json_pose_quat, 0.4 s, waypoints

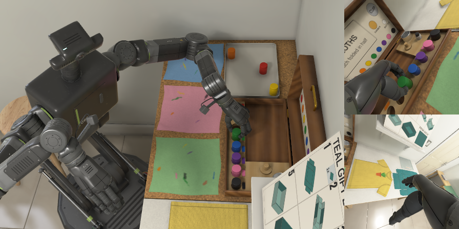R 476 -256 362, 0 0 -100, 100 0 0, 96, tips 15 -12 123, 21 106 124, 4 106 125, -13 107 122, -28 104 102. L 522 321 58, 0 0 -100, -99 -11 0, 27, tips 15 -27 124, 24 -68 125, 6 -69 125, -10 -43 56, -22 -42 51. Base. Camera 1087 -566 1433, -46 45 -77, 77 63 -8
{"right": {"position": [0.476, -0.256, 0.362], "rotation": [0.001, -0.707, -0.707, 0.001], "gripper": 0.096, "thumb": [0.015, -0.012, 0.123], "index": [0.021, 0.106, 0.124], "middle": [0.004, 0.106, 0.125], "ring": [-0.013, 0.107, 0.122], "little": [-0.028, 0.104, 0.102]}, "left": {"position": [0.522, 0.321, 0.058], "rotation": [0.001, 0.747, -0.665, -0.001], "gripper": 0.027, "thumb": [0.015, -0.027, 0.124], "index": [0.024, -0.068, 0.125], "middle": [0.006, -0.069, 0.125], "ring": [-0.010, -0.043, 0.056], "little": [-0.022, -0.042, 0.051]}, "base": [0.000, 0.000, 0.000]}

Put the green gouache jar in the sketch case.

{"left": {"position": [0.523, 0.321, 0.049], "gripper": 0.012, "thumb": [0.017, -0.044, 0.119], "index": [0.023, -0.059, 0.123], "middle": [0.006, -0.061, 0.123], "ring": [-0.010, -0.044, 0.055], "little": [-0.021, -0.042, 0.051]}}
